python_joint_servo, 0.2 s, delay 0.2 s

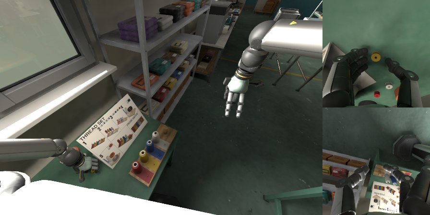R joints 120 32 -123 85 -74 25 -40, 606 -247 1222, 3 0 -100, -100 0 -3, 34, tips 0 -27 145, 23 103 129, 0 25 147, -23 102 130. L joints 59 81 -119 104 -31 -17 44, 259 479 836, 0 0 -100, -49 87 0, 40, tips 0 30 145, 23 -28 147, 0 -28 146, -23 -27 147. Torso joints 923. Base. Camera 132 14 1648, 65 11 -75, 16 -99 0
right.servo_j([2.087, 0.551, -2.154, 1.489, -1.295, 0.430, -0.694])
right.gripper.move(0.034)
right.move_thumb(0.000, -0.027, 0.145)
right.move_index(0.023, 0.103, 0.129)
right.move_middle(0.000, 0.025, 0.147)
right.move_ring(-0.023, 0.102, 0.130)
left.servo_j([1.022, 1.414, -2.074, 1.814, -0.548, -0.291, 0.773])
left.gripper.move(0.040)
left.move_thumb(0.000, 0.030, 0.145)
left.move_index(0.023, -0.028, 0.147)
left.move_middle(0.000, -0.028, 0.146)
left.move_ring(-0.023, -0.027, 0.147)
torso.move(0.923)
base.move(0.000, 0.000, 0.000)

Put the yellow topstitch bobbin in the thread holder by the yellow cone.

right.move_index(0.023, 0.103, 0.128)
right.move_ring(-0.023, 0.103, 0.129)
left.servo_j([1.017, 1.408, -2.074, 1.810, -0.544, -0.292, 0.774])
left.move_thumb(0.000, 0.031, 0.144)
left.move_index(0.023, -0.028, 0.146)
left.move_ring(-0.023, -0.027, 0.146)
